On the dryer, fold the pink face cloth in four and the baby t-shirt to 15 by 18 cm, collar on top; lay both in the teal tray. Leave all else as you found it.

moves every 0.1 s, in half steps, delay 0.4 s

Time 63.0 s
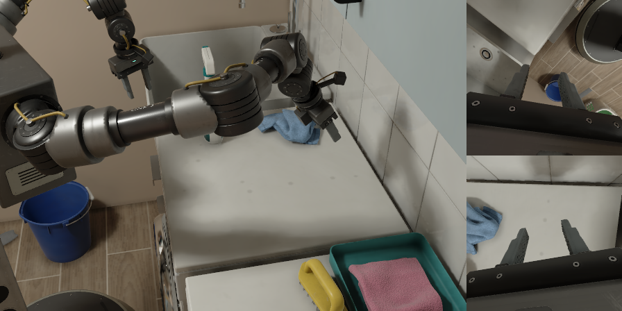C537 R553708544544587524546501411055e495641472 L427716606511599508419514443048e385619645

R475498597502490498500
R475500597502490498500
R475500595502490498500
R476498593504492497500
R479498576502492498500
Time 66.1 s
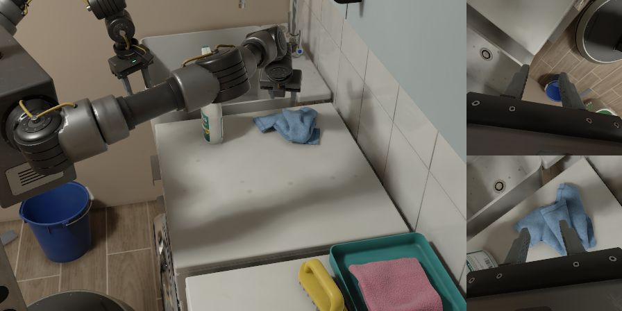C537 R529723607510584553598500482049e490652516 L427716606511599508419514443048e385619645

R481526518500482500500
R490514510500490500500
hold
hold
hold
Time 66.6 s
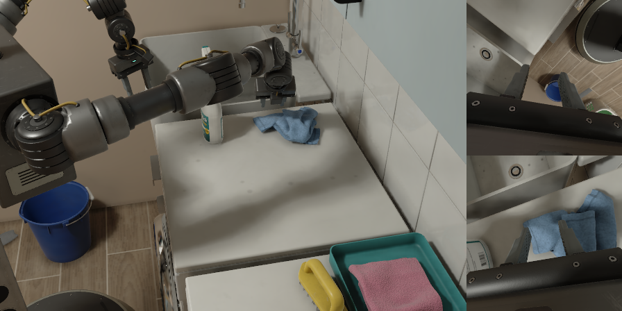C537 R522733614495584554600500509046e486660526 L427716606511599508419514443048e385619645

hold
R498512500
R498526500
R496540501502500500500
R496546503
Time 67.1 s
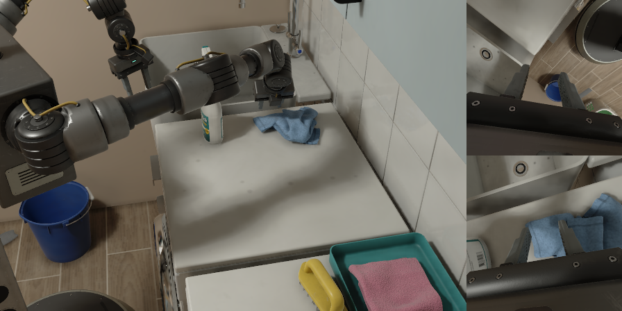C537 R520735615493584553599500513046e484661528 L427716606511599508419514443048e385619645

R496542503
R496530503
R496514501500502500500
R498504500
hold
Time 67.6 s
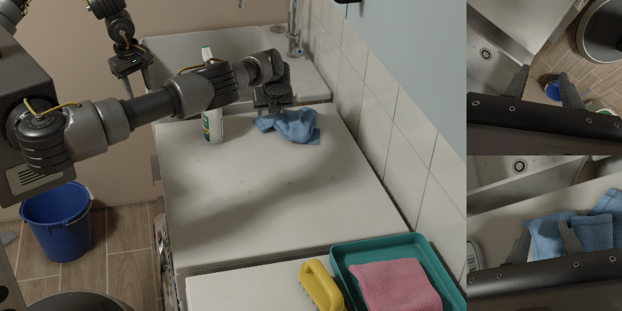C537 R520742616493584554599500513046e484666528 L427716606511599508419514443048e385619645

hold
hold
R500504500
R500506500
R500506500
R500506500500500500490
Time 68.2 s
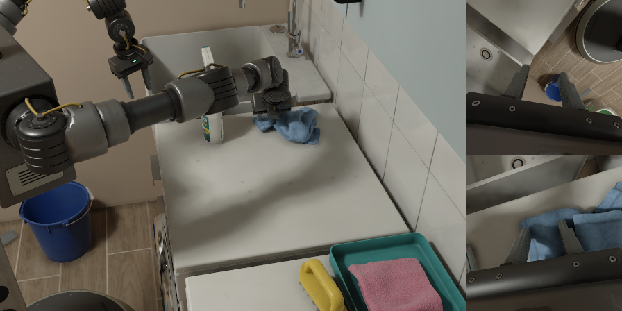C537 R519746616494584554599500512046e484669529 L427716606511599508419514443048e385619645

R500506500500500500490
R500506500500500500490
R500506500
R498506500500500500493
R500506500
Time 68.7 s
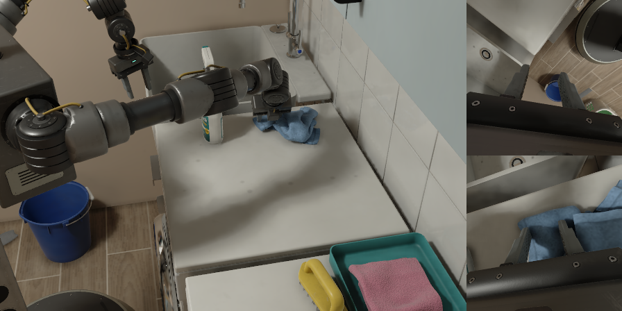C537 R519747616494584554599500512042e484670529 L427716606511599508419514443048e385619645

R500506498
hold
R500506500500500502492
hold
R498506498
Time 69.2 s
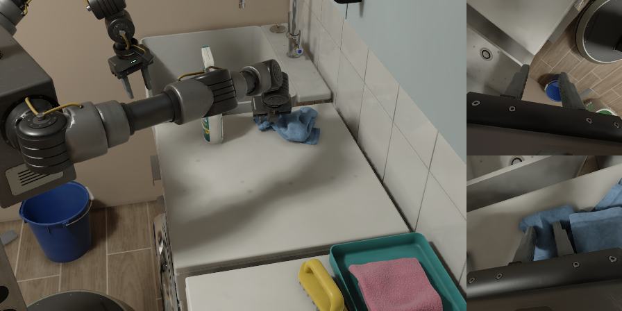C537 R519748616494584554599499512029e483671530 L427715606511599508419514443048e385619645

hold
R498506500498500500492
hold
R498508498498500500493
hold
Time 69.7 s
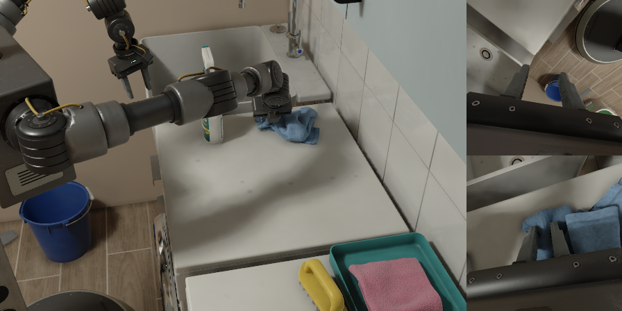C537 R520748616494583555599500512022e484671529 L427716606511599508419514443048e385619645

R500506498
hold
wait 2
R500508498
hold
hold
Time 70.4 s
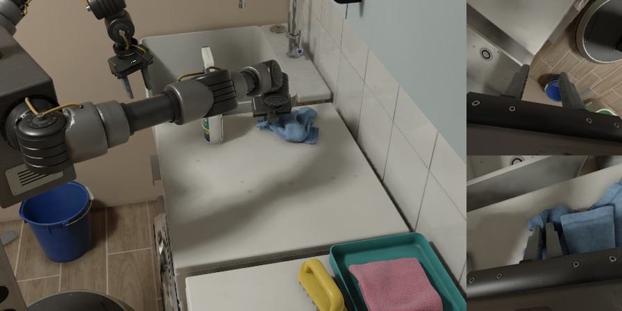C537 R519748616494583555599499512008e483671530 L426715606511599508419514443048e385619645

hold
hold
hold
hold
hold
R500506498
hold
R500508498
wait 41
R503490495500502502500 L502498500498498498500
R507472493502504502500 L504496499495498495500
R512448489504508501500 L506494499493496493500
R511434485504510501500 L504492497490494492503
R510428482504512499500 L504490497490494490500
R508432480504512501500 L505490497490494490500
R508434480504510501500 L505492497490494490500
